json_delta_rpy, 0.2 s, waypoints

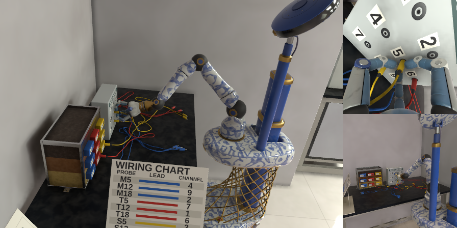R 736 -100 104, 92 -18 -34, 1 -88 48, 18, tips 0 -16 130, 16 10 129, -16 6 131. Base. Camera 710 1411 990, -17 -85 -50, -99 15 7

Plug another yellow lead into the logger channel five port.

{"arm": {"position": {"x": -21.2, "y": 4.4, "z": 7.2}, "grip": 0.25, "thumb": {"thumb_x": 0.0, "thumb_y": -11.3, "thumb_z": 1.5}, "index": {"index_x": 8.4, "index_y": 3.7, "index_z": 3.2}, "middle": {"middle_x": -8.4, "middle_y": 8.2, "middle_z": 0.7}}, "base": {"forward": -0.7, "left": 0.1, "turn_left": 0.0}}
